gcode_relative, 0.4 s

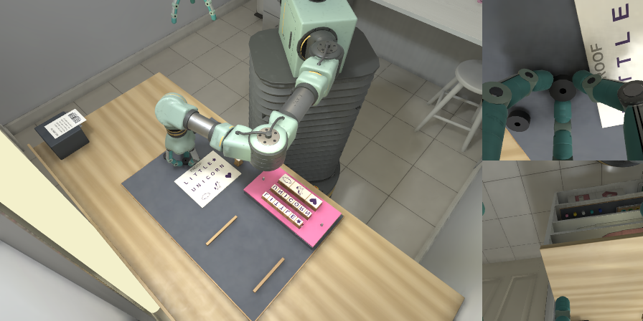R 423 -158 236, 0 0 -100, 0 100 0, 142, tips 0 -82 147, 71 41 147, -71 41 147. L 497 349 25, 0 0 -100, -79 61 0, 22, tips 0 19 147, 16 -9 148, -17 -10 147. Base. Camera 383 967 882, -6 -57 -82, -99 13 -1

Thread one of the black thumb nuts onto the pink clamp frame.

T2 G91 G1 X-0.3 Y0.8 Z5.9 A0.0 B0.0 C0.0 S5.4
T2 M100 (thumb) 0.0 -6.7 -3.7
T2 M100 (index) -9.3 5.3 -5.4
T2 M100 (middle) 8.3 5.7 -4.4
